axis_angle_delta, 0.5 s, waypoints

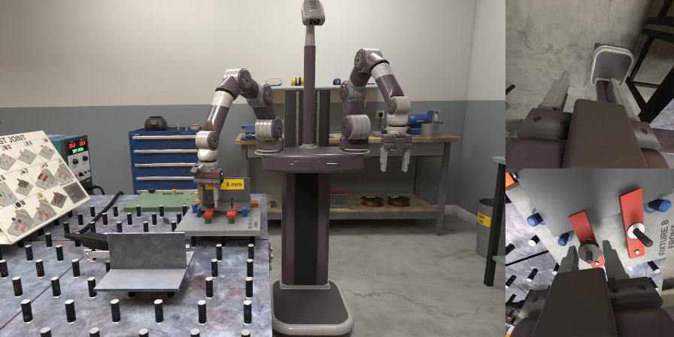R 410 -407 126, 0 -1 -100, 16 99 -1, 44. L 329 262 231, -1 0 -100, -3 -100 0, 65. Base. Camera 1570 -211 481, -98 -3 -19, -3 100 -2

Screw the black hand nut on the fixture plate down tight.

right position: 0.0 0.0 0.0; rotation: 0.00 0.00 1.00 68.0
left position: 0.0 0.0 0.0
base: 0.0 0.0 0.0
